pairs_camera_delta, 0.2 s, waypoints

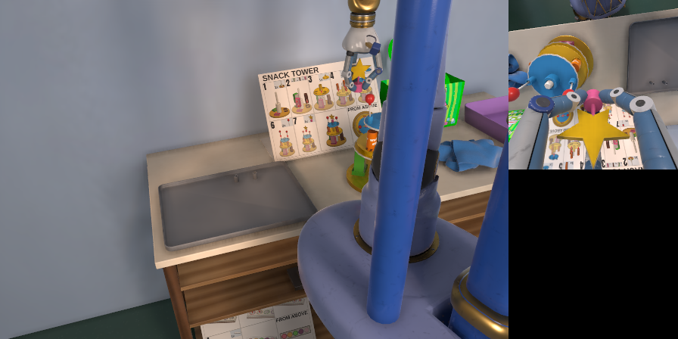R 271 -224 1076, 6 85 52, -93 -14 35, 18, tips 0 -17 146, 15 9 146, -14 8 145. Base. Camera 711, -7 -85 -52

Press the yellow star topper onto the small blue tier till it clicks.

position x=+60 y=-14 z=+15 rotation rx=-0.1 ry=-0.7 rz=-1.0 grip=-15 thumb thumb_x=+0 thumb_y=+21 thumb_z=-11 index index_x=-26 index_y=-15 index_z=-18 middle middle_x=+25 middle_y=-14 middle_z=-17 | base forward=+1 left=+0 turn_left=+0.0
